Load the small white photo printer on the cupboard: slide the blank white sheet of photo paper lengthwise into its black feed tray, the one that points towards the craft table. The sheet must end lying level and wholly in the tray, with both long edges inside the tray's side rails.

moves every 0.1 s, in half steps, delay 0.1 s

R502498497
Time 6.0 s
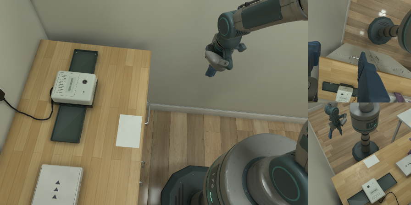C563 R570688380500600500495500400090e591550323

hold
R500500500502502501500
R496504502503506499500
R493510503504510501500
R487516506507514500500
R483520508509518501500
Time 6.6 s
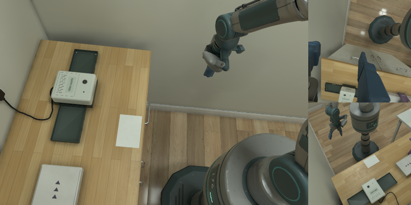C563 R569691381500600503488503401090e590551324

R477524509509522501500
R473526509511526502500
R467530510513530506500
R462534506513532509500
R456536505512532510500
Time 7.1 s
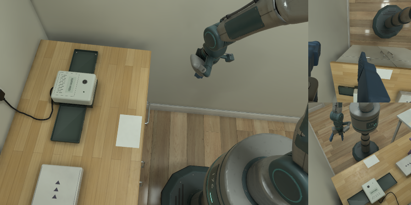C563 R561698384500599511467511406090e585554328

R448538502512534515500
R442538498511536519500
R436538492510538521500
R432540484506538523500
R429540477503538528500
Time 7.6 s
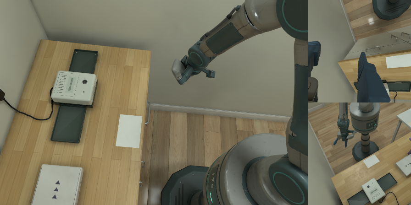C563 R544710384490597522435510425090e573561333

R426540471501536532500
R424538462495536533500
R424538452491536532500
R425536446487534534500
R430532442483534534500
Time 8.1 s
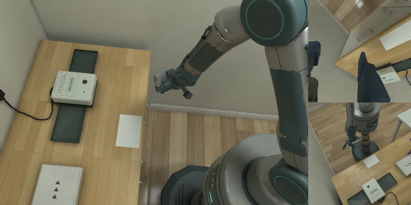C563 R526719376473593524415489448090e564568336

R435528436479532532500
R440526434477528531500
R446522433477526528500
R452518435475524524500
R460516438474522521500
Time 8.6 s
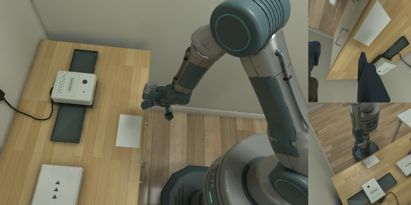C563 R508727358454587515412457480090e551577335

R466512442474518519500
R474510449476514515500
R478506457480512513500
R485504464483510511500
R490502472488508507500
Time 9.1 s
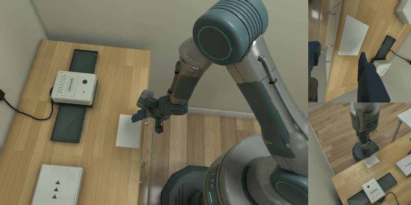C563 R501730346444583505417444501090e545582335

R495500482492504504500
R498498492
hold
hold
R502498497
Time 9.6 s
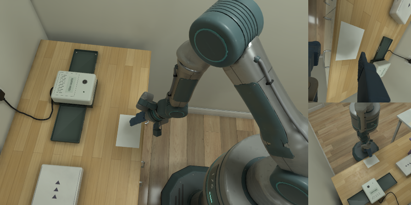C563 R500730344443582503418443505090e545583335

hold
R499508497499500504500
R498522499500500512500
R496542499501500520500
R491558499503498528500
R491566499502500533500
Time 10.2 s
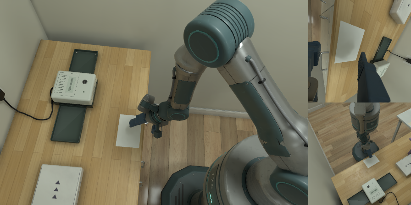C563 R498737344435576503424435504090e541596342

R492568497501500534500
R495560497502500530500
R499548497503500521500
R501532498501500513500
R501518498
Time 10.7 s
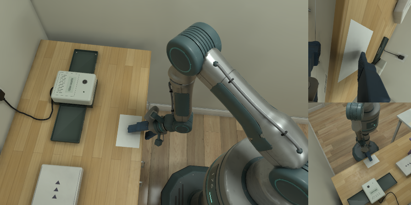C563 R496752344419558505442419503090e538622353

R508512498499500504500
R518512498500500507500
R533512498501500513500
R541512496501500517500
R545512494500500519500
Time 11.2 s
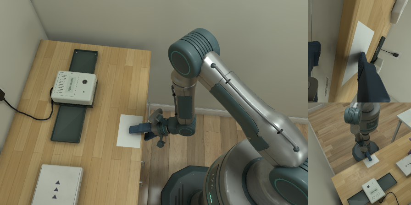C563 R499752344412547505453412502090e543632359

R545512494499500516500
R543512492501500513500
R542514491501500513500
R536514493501500510500
R532514495498500506500
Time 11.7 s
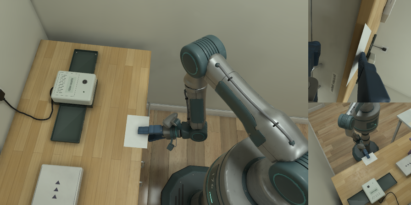C563 R508752344404528506472404501090e554646367

R525514495499498502500
hold
R511514495500500493500
hold
hold
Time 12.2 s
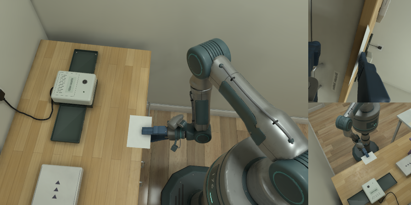C563 R510752343403523505477403501090e557649369

R509510497500500493460
R509504497500500493460
R509496497500500493460
R509488497499498494460
R507482497499498497460
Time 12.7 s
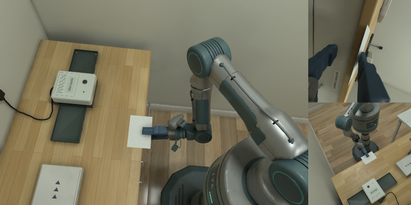C563 R511752343403525505475403501044e558647369

R504482498501500498465
R499480497
R497474498499500497500
R496460499498500492500
R493448500499500487500
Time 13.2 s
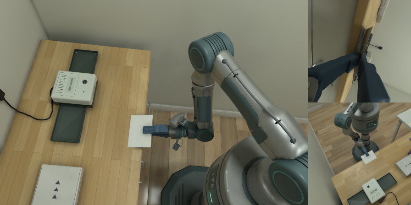C563 R511747343404528505472404502000e557638369

R494450498502500487500
R495460497501500491500
R497478498501500496500
R500490500
hold
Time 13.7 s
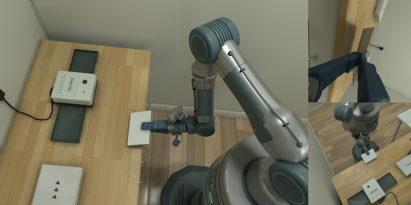C563 R510738343407536505464407502000e554625365

hold
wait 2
R502498497
R503496495
hold
hold
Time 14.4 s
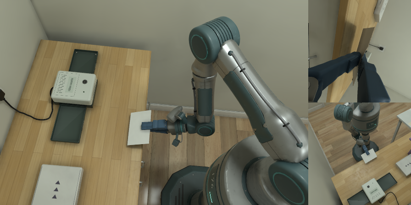C563 R510737343407536505464407502000e554625365

hold
R489494498498500499500
R476488496497500498500
R452480493496500495500
R433474489494500494500
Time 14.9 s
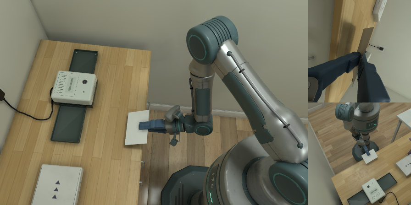C563 R505735343407537504463407504000e549620361

R412468488494500491500
R401466487492502490500
R394468486492502490500
R394476486493500493500
R393486487494500494500
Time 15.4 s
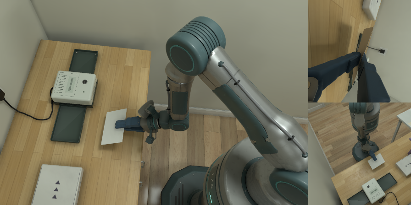C563 R478729340411545501456411510000e534605341

R392496486496502495500
R390500485498502496500
R390502485498500496500
R392502486496500495500
R393502487
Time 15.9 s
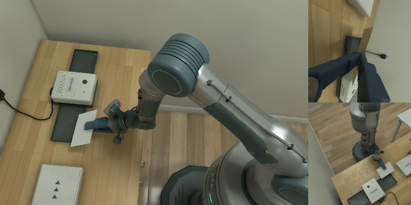C563 R452730337412548499452413513000e526605329

R405502488498502496500
R419502488
R443500492498500499500
R466500497498500499500
R487498498
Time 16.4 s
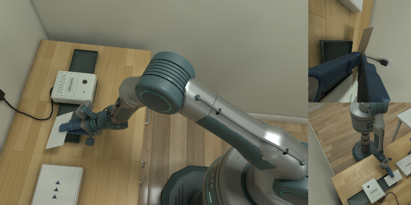C563 R430731335414550499450415515000e520610321

R497498498
hold
hold
R506504502
R509514504
R513524506
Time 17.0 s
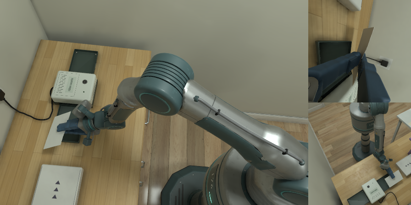C563 R429732336414551499450415516000e519612321

R513530509499500497500
R512526515
R510516521501500498500
R507508526503500499500
R505502529504500498500
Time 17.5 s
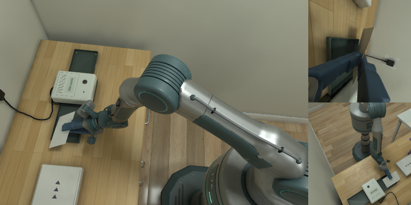C563 R432738339414552498449416516000e519616324

R504498531504500498500
R504498531504500498500
R502500525506500494500
R500500522507500493500
R498500511510500488500
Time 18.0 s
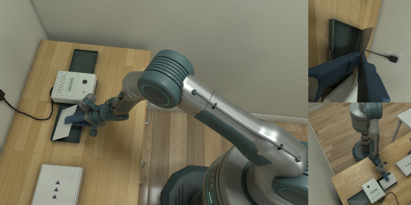C563 R432739348416555500446417512000e521617328

R498502503513500484500
R498500496512500486500
R498500496509500489500
hold
hold
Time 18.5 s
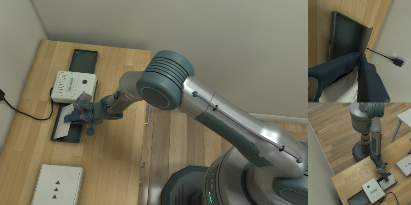C563 R431740349423563505437422504000e520615325

hold
R501494498502500497500
R501494498502502494500
R499498497503504488500
R501502498504506483500
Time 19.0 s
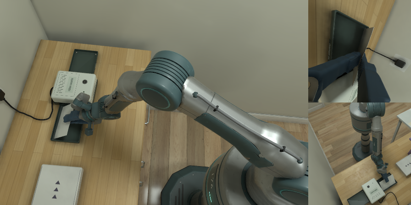C563 R431740349425566506435425505000e520614324

R501502498503504488500
R501502498502502494500
hold
hold
hold
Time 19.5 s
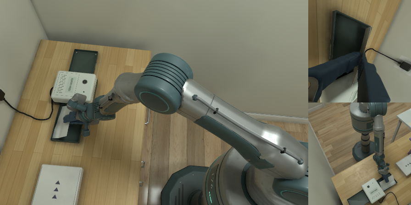C563 R430742349430571509429430505000e519613322

hold
R502496497500500500529
hold
R504496498501500496500
R507496500500500493500
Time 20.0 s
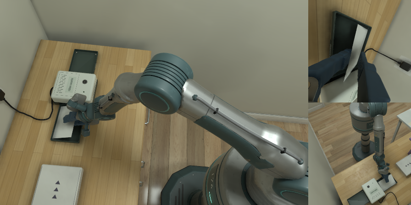C563 R431742349431572509428431505035e519613322

R516490498500500493500
R528488497498500492500
R539480495500500493500
R544472495
R544458495
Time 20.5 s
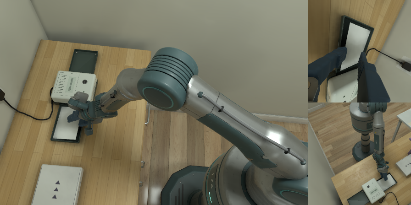C563 R438738349435576509424435505035e522605322

R540446497
R531448496
R522462495
R512480496
R507492497
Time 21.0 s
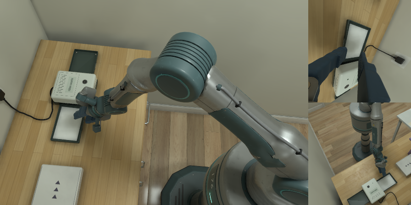C563 R445728348435576509424435505035e527595321

hold
hold
R511490498500500500540
R524484496498500499540
R541474496498498496540
R555466496499498494540
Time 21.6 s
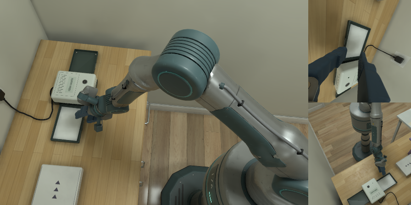C563 R448726348436576508424436505049e529591322

R565458495497496493529
R568456494497496493500
R567458496497498493500
R563464496497498493500
R549472494496498495500
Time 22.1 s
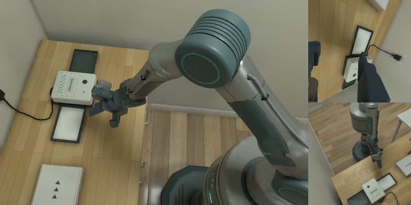C563 R462717347440579505421439505090e538580322

R532480495498498496500
R515490495
hold
hold
hold
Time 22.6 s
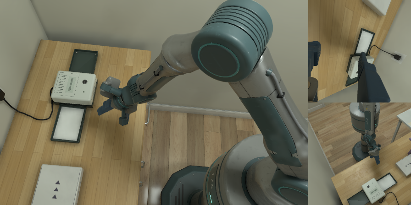C563 R469713347442581503419442505090e543575322

hold
hold
hold
hold
hold
